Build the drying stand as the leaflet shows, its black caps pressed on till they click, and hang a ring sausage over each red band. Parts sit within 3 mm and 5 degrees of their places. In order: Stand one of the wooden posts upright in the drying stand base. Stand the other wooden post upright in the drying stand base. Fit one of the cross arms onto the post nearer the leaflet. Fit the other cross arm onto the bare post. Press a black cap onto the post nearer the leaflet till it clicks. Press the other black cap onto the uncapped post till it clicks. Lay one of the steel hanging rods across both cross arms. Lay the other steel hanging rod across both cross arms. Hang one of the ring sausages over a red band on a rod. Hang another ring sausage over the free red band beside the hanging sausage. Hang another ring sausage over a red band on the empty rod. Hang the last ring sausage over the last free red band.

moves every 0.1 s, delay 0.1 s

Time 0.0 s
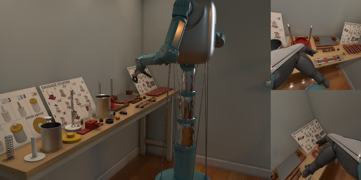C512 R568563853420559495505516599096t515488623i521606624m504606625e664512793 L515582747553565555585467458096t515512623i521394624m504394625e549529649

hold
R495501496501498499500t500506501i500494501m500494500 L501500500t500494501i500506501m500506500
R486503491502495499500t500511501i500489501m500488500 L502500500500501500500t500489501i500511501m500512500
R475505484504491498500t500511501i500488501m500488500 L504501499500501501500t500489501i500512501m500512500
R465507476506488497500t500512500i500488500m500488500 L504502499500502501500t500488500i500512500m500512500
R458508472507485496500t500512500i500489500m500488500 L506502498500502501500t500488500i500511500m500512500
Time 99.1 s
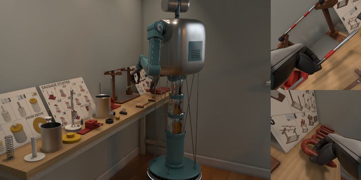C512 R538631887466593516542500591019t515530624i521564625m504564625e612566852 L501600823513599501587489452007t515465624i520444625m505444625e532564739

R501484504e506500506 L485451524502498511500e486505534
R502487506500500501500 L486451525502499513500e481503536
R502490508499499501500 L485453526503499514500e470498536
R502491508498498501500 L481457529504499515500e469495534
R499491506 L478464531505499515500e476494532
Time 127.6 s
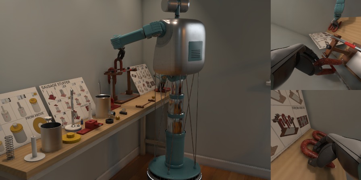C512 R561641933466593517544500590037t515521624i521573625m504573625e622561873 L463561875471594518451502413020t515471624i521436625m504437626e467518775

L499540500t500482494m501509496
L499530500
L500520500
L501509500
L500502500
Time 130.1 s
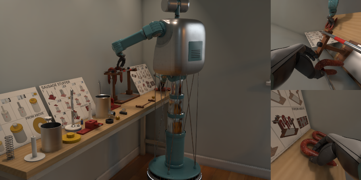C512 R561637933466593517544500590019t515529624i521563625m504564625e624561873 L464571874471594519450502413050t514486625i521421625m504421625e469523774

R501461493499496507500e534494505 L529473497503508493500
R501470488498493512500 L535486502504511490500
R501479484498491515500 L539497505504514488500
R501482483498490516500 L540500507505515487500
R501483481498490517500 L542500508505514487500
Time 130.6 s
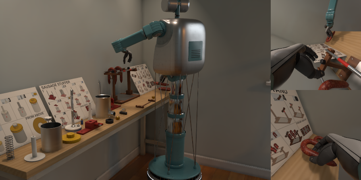C512 R561621927448585509533510594019t515529624i521564625m504564625e641558873 L483562875490595528436516425050t514486625i521421625m504421625e469522773

R501483479498490517500 L545500509505514487500
R501481476499490516500 L549498509505515487500e511513515
R501477472500490516500 L551497508505515488500
R500473467500490516500 L550496507505514488500
R500470464500490516500e527489486 L550496504505514487500
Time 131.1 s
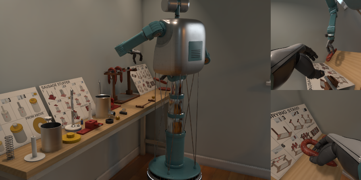C512 R560608911423564495509519598019t515529624i521564625m504564625e661552868 L512561880523590536424540448050t514486625i521421625m504421625e476531782

R500468462500490516500e526489482 L548496502505514487500
R501467460500491517500e524491476 L546497500505514487500
R502468461500491516500e521493472 L544502501505512488500
R502469463500491516500e518494470 L543510504504510490500
R502474469500493514500e513496472 L536515506503507493500
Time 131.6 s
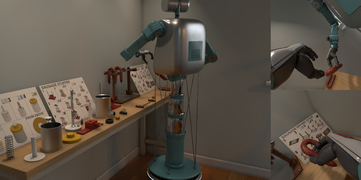C512 R560592892411542482489519598019t515529624i521564625m504564625e671548859 L535560881549580535426559469050t514486625i521421625m504421625e484539788

R502481477500495510500 L524517507
R500488486500497506500 L512514506500501499500
R500495494500498503500 L504507503
R500499499
hold
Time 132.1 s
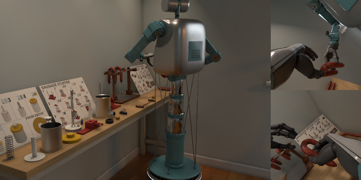C512 R561584883408530475479517596019t515529624i521564625m504564625e676547850 L544566883554577534427563473050t514486625i521421625m504421625e493544794

hold
hold
hold
hold
L502505502499498499500t501493500i500505500m500505500
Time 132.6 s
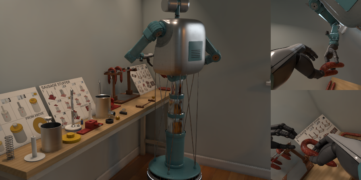C512 R561584883408530475479517596019t515529624i521564625m504564625e676547850 L544566883554577534427563473050t514486625i521421625m504421625e492543793

L504510503498497498500
L508516505498497497500t500493500i500505500m500505500
L510518507498497497500t500495500i500505500m500505500
L510516507t500496500i500505500m500505500
L507511504499499499500t500496500i500504500m500505500
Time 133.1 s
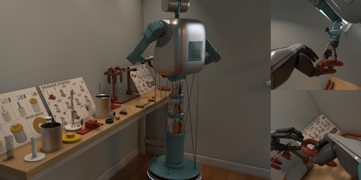C512 R561584883408530475479517596019t515529624i521564625m504564625e676547850 L547573886556576534431565468035t515478625i521428625m504428625e497546794

L504506502t500496500i500505500m500505500
Lt500495500i500505500m500505500
Lt500495500m500505500
Lt500495500i500505500m500505500
Lt500500499i500505500m500500499
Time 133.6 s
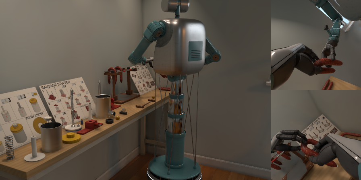C512 R561584883408530475479517596019t515529624i521564625m504564625e676547850 L549575887556576534432565467024t515473625i521434625m504434626e499547796

Lt500495498i500502499m500502499
Lt501487496i500505498m500503498
Lt501480495i499508497m500506498
R500500500t501513497i500490497m500497499 Lt502480495i499511497m500507498
Rt500504499i500497499m500499500
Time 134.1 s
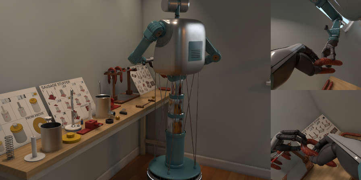C512 R561584883408530475479517596019t515529624i521564625m504564625e676547850 L549575887556576534432565467021t515471624i521435625m504435625e499547796

Rt500499500i500501500m500501500
Rt500499500i500501500m500501500
Rt500498500i500502500m500502500
Rt500498500i500502500m500503500
Rt500494500i500506500m500506500
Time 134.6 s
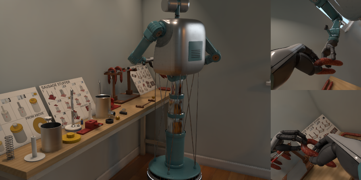C512 R561584883408530475479517596024t515527624i521566626m504566625e676547850 L549575887556576534431565467020t515470624i521435625m504435625e499547796

Rt500494500i500507500m500506500
hold
hold
hold
Rm501501500
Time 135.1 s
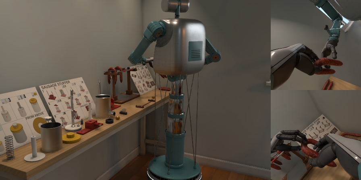C512 R561584883408530475479517596037t515521624i521573626m503573625e676547850 L549575887556576534431565467020t515470624i521435625m504435625e499547796

R502499500 L499498500t501483494
R510497502 L494493500
R519494506 L487486499500499501500
R529495513500502498500 L479478496499497503500
R532498520501504495500 L473472492498495505500e471485485
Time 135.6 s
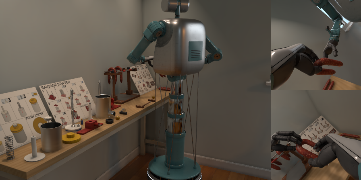C512 R568582886408531476480517597037t515521624i521573626m504574625e681542850 L544570886554577534431563465020t515470624i521435625m504435625e495545794

R521509527501507491500 L472472489497492508500e466481480
R507520532501510487500 L475475486496490510500e466479477
R498526535502512485500 L476476486496488511500
R496528536502512485500 L476474486496488511500
R497528536501511485500 L476471486496489511500
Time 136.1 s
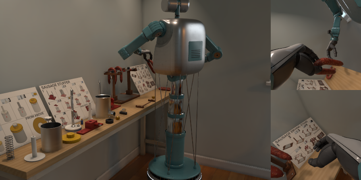C512 R573591902413549491499517599037t515521624i521573626m504574625e680541857 L531558880534587537429549450020t515470624i521435625m504435625e480536785

R498529536501511484500e476513525 L475469487496489511500
R499530538502511484500e473514522 L473466488495489511500
R499530540502511484500 L472464489495488511500
R500529541501511484500 L471467488495488511500
R501526542500510484500 L471471488495489511500
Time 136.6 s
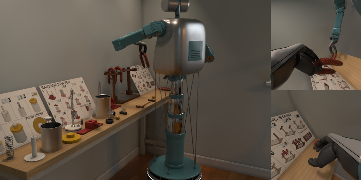C512 R573608923430571508523511597037t515521624i521573626m504574625e667549868 L515541873507594534433530432020t515470624i521435625m504435625e468519778

R500520543500510484500 L470477487495489511500t500484495i500512496
R499514544499510484500 L470483485494488511500
R499509544498510484500 L470490484494488511500
R499507543498510484500 L471496484495488511500
R498516535499508487500 L473503485495489510500
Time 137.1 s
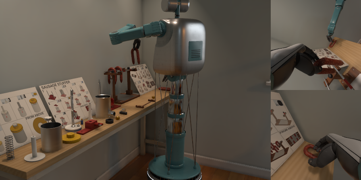C512 R574618949458589517544503590037t515521624i521573626m504574625e643554881 L497532864479595522447508416020t515470624i521436625m504435625e463506772

R498526525499506491500e461501512 L477509487496491508500
R500528512499503495500 L487514492497495505500
R501522504 L496516497
R501513500 L500510500
hold
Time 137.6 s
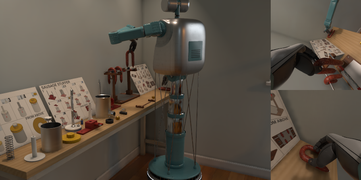C512 R574629955467593518549501587037t515521624i521574626m504574625e630555884 L490538861470594515454500411020t515470624i521436625m504435625e463507769

L501500500
hold
L501500500500500501500
L500499500
hold
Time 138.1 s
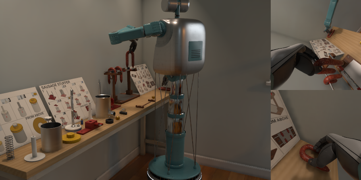C512 R574630955467593518549500587037t515521624i521574626m504574625e630555883 L490538861469594516454500411020t515470624i521436625m504435625e463507769

hold
hold
R500507500 L499508500502499499500
R499514499 L499519499503498498500
R498520499 L499531499
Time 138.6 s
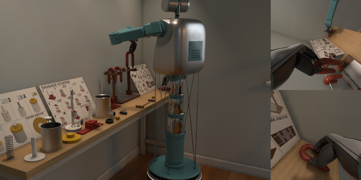C512 R574632955467593518549500587037t515521624i521574626m504574625e629555883 L490541861470594517455502411020t515470624i521436625m504435625e463508768

R499523500 L500539500501499499500
R500522500 L500544500
R500515500 L500545500e506518494
R500507499 L500543500e506516496
L501539499t502484495m501508497e506516497
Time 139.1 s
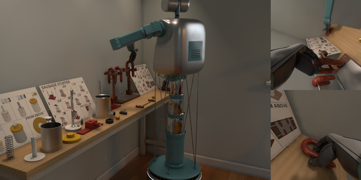C512 R573641955467593518549500587037t515521624i521574626m504573625e620556882 L490562861471594518456503410020t515470624i521436625m504435625e466518764

R501501500 L501530499e505513498
L500519500
L500509500
hold
Rm499500501
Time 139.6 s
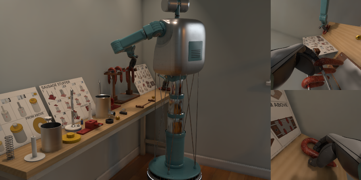C512 R574642955467593518549500587037t515521624i521574626m505573625e619556882 L490574860471594518456503410020t516471624i521436625m505435625e468523763

hold
Rt500503500i500496500m500498500 L500500500t501487497i499508497m500505498
Rt500505500i500494500m500495500 Lt500496499i500503499m500502499
Ri500494500m500494500 Lt500501500i500499500m500499500
Rt500504500i500494500m500495500 Lt500501500m500498500
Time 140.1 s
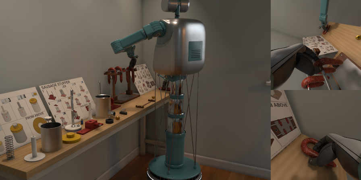C512 R574642955467593518549500587030t515524624i521569626m504570625e619556882 L490574860471594518456504410022t515472624i521436625m505435625e468523763

Rt500504500i500494500m500495500 Lt500501500i500498500m500498500
Ri500494500m500495500 Lt500502500i500498500m500498500
Rt500501500i500499499m500495500 Lt500505500i500494500m500495500
Rt500503500i500496499m500499500 Lt500511500i500489500m500490500
Rt501510498i500492498m500498499 L500500500t500511500i500489500m500489500
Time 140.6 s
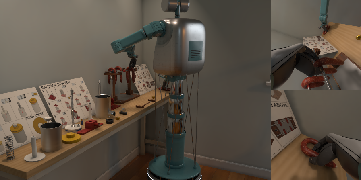C512 R574642955467593518549500587023t515526625i521564626m504564626e619556882 L490574860471594518456504410034t515478624i521428625m505428626e468523763

Rt502517495i500488497m500496498
Rt502519494i499487496m500495498
Rt502519494i499486496m500494498
hold
hold
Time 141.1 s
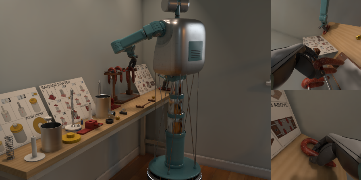C512 R574642955467593518549500587019t515529624i521563626m504564625e619556882 L490574860471594518456504410050t515485624i521421625m505421626e468523763

R500498500 L500499500
R500490500 L501496499
R499479500 L502493499
R497466497500499501500 L504489498
R495457491500497504500e536497502 L505485497
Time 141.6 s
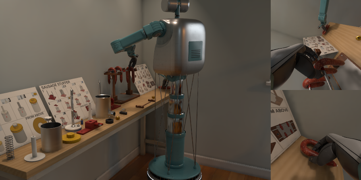C512 R573636955467593518549500587019t515529624i521563626m504564625e623556882 L490572860471594518456503410050t515486624i521421625m505421626e468523763

R488460480499494508500e537496499 L506480496
R481467470498490512500e533497496 L507478496
R477473466497488514500e528498494 L509477495500502499500
R476476465497488514500e524498494 L511476495501504498500
R477477465497488515500e521497494 L513477495502505496500
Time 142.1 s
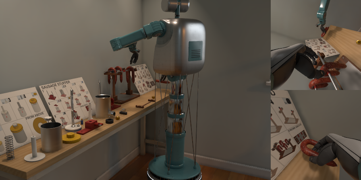C512 R564617941449585509534511593019t515529624i521563626m504564625e641555880 L494561858472594519454504411050t515486624i521421625m505421626e466519763

R478476464497489515500e520496494 L514479496502506494500
R480475464497489515500e519496495 L514480497502507494500
R481475463497488515500e518496495 L513481496502507494500
R482473463497488515500e517495496 L514480496503507494500
R483472462497488515500 L514479496503507494500
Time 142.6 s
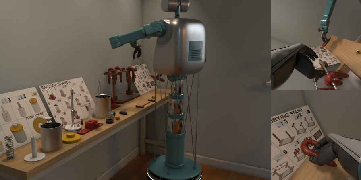C512 R552604921428569492509522597019t515529624i521563626m504564625e652553877 L502550856484595525445513417050t515486624i521421625m505421626e464515761

R485472462497489514500 L514479496503507495500
R485471462497489514500 L514478496503507495500
R486470461496489515500 L514478495503507494500
R486471460497488515500 L513478494504507494500
R486471461497488515500 L513477494504507494500
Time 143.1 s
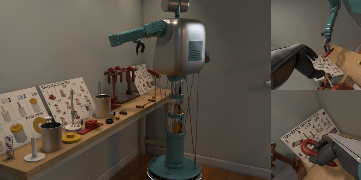C512 R543586898416545470480526594019t515529624i521563626m504564625e659551874 L511537854499594533436525427050t515486624i521421625m505421626e463510759

R486471461497489515500 L513478494504507495500
R486471461497489515500t501517495i499485495m501493497e501500498 L513480495504507495500
R486471460497489515500e499502499 L513484495503506494500
R486471460498489515500e496503498 L510496500502505495500
R486472460498489515500e493505497 L507509505
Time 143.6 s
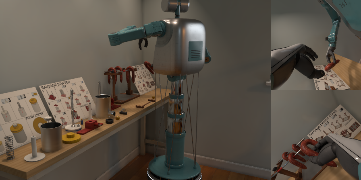C512 R536571878414522453458523588019t515529624i521563626m504563625e660551872 L518528851511592538431534436050t515486624i521421625m505421626e463509757

R486473462497489515500e491506498 L505514507501501499500
R487475465497490514500 L503514506
R490480473498492510500 L502511504
R493486481499494507500 L501507503
R497493491500497504500 L500504501
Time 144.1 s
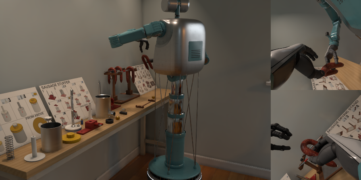C512 R530558860421501439439515578019t515529624i521563626m505563625e655555871 L520534854513591539431536437050t515486624i521421625m505421626e464513760

R499498497
hold
L500500500
hold
hold
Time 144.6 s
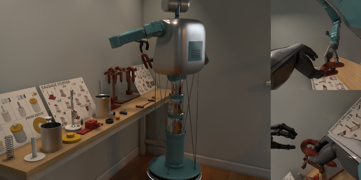C512 R530557858422499437438513577019t515529624i521563626m505563625e654555871 L520535855513591539431536437050t515486624i521421625m505421626e464514760

hold
L500504501500498499500t500494500i500505500m499505500
L499509502500496497500
L500517504500495496500t500494500i500505500m500505500
L500521506500495496500t500495500i500504500m500506500
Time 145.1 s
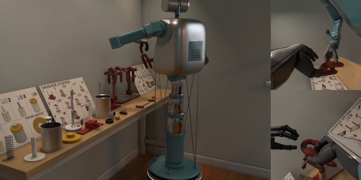C512 R530557858422499437438513577019t515529624i521563626m505563625e654555871 L519537855514591539434538435041t515481624i521425625m504425626e464515759

L501519506i500504500m500506500
L501514505t500496500i500504500m500506500
L501508503t500496500i500504500m500506500
Lt500496500i500504500m500506500
Lt500495500i500504500m500506500
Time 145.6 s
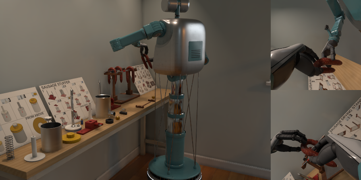C512 R530557858422499437438513577019t515529624i521563626m505563625e654555871 L520545858515591540438540433028t516475625i521431625m504433626e466520759

Lt500495500i500504500m500503500
Rt500517495m500495498 Lt499500500i500504500m500500499
Li500504500
Lt500495499i500501500m500503499
Lt501487497i499504499m500506499
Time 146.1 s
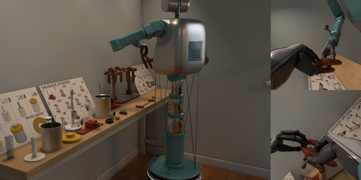C512 R530557858422499437438513577019t515529624i521563626m504563625e654555871 L520545858515591540438540433024t515474625i521436625m504435625e466520759

Rt500513496i500489496m500496498 Lt502480495i499508497m500508498
Rt500504499i500496499m500499500 Lt502480494i499511496m500508497
Rt500499500i500501500m500501500 Lm501509496
Rt500499500i500501500m500501500 Lm501509497
Rt500499500i500502500m500502500 Lt501481494
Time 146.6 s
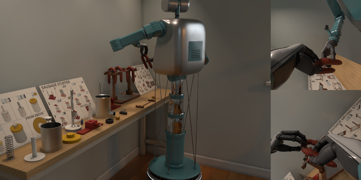C512 R530557858422499437438513577022t515527624i521564626m504564625e654555871 L520545858515591540438540433020t516471624i521436625m504436625e466520759

Rt500498500i500502500m500503500
Rt500495500i500507500m500506500
Rt500492500i500509499m500507500
Rt500494500i500507499m500506500
Rt500498500i500503499
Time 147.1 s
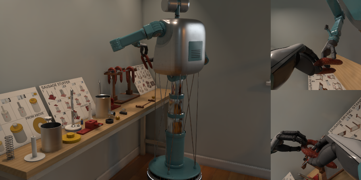C512 R530557858422499437438513577035t515521624i521572626m504571625e654555871 L520545858515591539438540433020t516471624i521436625m504437626e466520759

hold
hold
R501500500 L500498500
R502500501 L496491498
R504500503 L491481496500499500500
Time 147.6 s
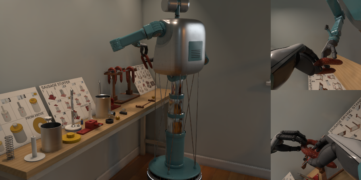C512 R530557858422499437438513577038t515520624i521574625m504573625e654555871 L520545858515591539438540433020t516471624i521436625m504437626e466520759

R506500505 L483473492499498502500
R508500506 L475468488498496505500e492472486
R509500507 L468470484496493509500
R511500508 L464475481494491511500
R512500510 L460484481493490512500
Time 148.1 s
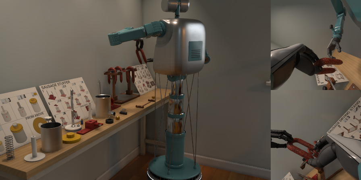C512 R534557861422499437438513577038t515520624i521574625m504573625e657553873 L507531851503593536440531426020t516471624i521436625m504437626e463509754

R513500511 L457493481493490513500
R512500509 L457501480492490513500
R510500508 L458507479492490512500
R508500507 L463514480493491511500
R507501506 L471519482493493509500
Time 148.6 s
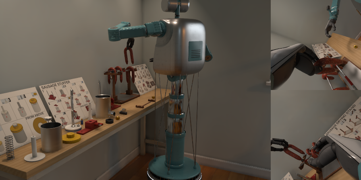C512 R540557867422499437438513577038t515520624i521574625m504573625e664547876 L482531839475595520451506413020t516471624i521436625m504437626e464500742

R506501504 L484520489496496505500t500482495i500510497m500509496
R504500503 L495518496
L500511499
hold
R500500500 L500500500
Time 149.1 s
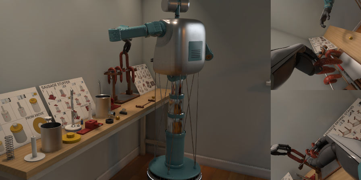C512 R542557868422499437438513577038t515520624i521574625m504573625e665545876 L478538836470594516454501411020t516471625i521436625m504437626e465502739

hold
hold
hold
hold
L501508501500500503500
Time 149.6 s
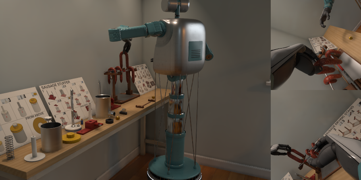C512 R542557868422499437438513577038t515520624i521574625m504573625e665545876 L478538836470594516454501411020t516471625i521436625m504437626e465502739

L502518501500500506500
L502530501
L501538500500500502500
L500545500
L501546500
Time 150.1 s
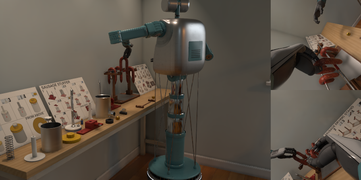C512 R542557868422499437438513577038t515520624i521574625m504573625e665545876 L478552836465592516455498411020t516471625i521436625m504437626e465506739

L501544500e503514501
L501540499e503512501
L500530499
L500520500
L500510500
